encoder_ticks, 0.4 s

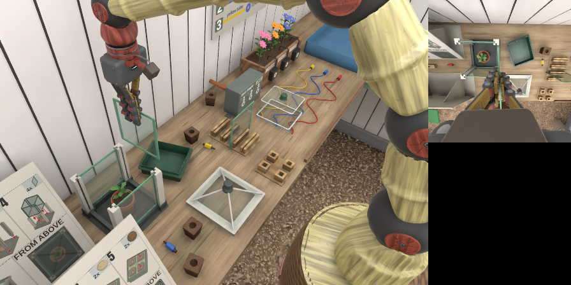R joints 6 15 20 77 0 67 5, 681 -60 335, 0 0 -100, -19 -98 1, 2. Torso joints 256. Camera 289 434 879, 23 -65 -72, -92 -38 5
2111,2220,2278,2920,2047,2808,2110,2,256

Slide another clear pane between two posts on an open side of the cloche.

2099,2230,2288,2920,2049,2781,2162,0,256
